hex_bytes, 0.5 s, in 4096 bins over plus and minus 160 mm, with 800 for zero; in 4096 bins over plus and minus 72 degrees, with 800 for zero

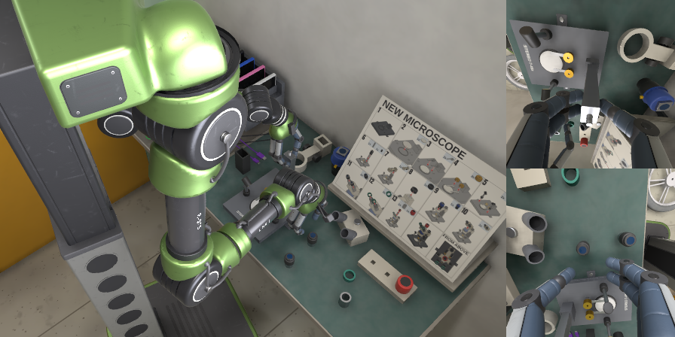R 143 1156 740, -1 100 1, -78 0 -62, 44, tips 0 -31 146, 12 30 147, -12 30 147. L 100 1103 925, 19 96 -21, 75 0 66, 19, tips 0 18 144, 12 -18 146, -12 -19 145. Base. Camera 1991, 0 78 63, 100 0 0

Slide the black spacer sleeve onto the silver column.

8037FE802800800800A678008008008008008008008008007888086548027F67E28468009118148006F9813800700812800800800
